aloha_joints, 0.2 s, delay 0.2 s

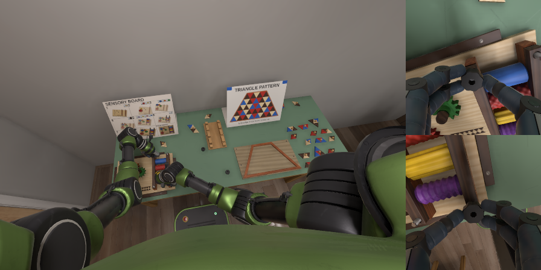R joints -52 2 78 25 -48 140, 329 153 89, -1 -1 -100, -15 -99 1, 22, tips 0 -21 145, 12 18 146, -12 18 146. L joints 10 18 57 32 -98 54, 520 242 83, 1 0 -100, -40 -92 -1, 19, tips 0 18 144, 12 -18 146, -12 -18 145. Torso joints 837. Base. Camera 99 -9 1024, 48 -8 -88, -16 -99 0
[0.180, 0.309, 1.002, 0.567, -1.711, 0.937, 0.15, 0.000, 0.018, 0.144, 0.012, -0.018, 0.146, -0.012, -0.018, 0.145, -0.911, 0.043, 1.367, 0.432, -0.833, 2.439, 0.17, 0.000, -0.021, 0.145, 0.012, 0.018, 0.146, -0.012, 0.018, 0.146, 0.837, 0.000, 0.000, 0.000]

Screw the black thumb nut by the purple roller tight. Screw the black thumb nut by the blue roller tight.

[0.062, 0.454, 0.776, 0.052, -1.926, 0.075, 0.03, 0.000, 0.003, 0.138, 0.012, -0.005, 0.142, -0.012, -0.006, 0.141, -0.829, 0.198, 1.205, 0.706, -1.451, 1.449, 0.21, 0.000, -0.022, 0.145, 0.012, 0.022, 0.146, -0.012, 0.022, 0.146, 0.837, 0.000, 0.000, 0.000]
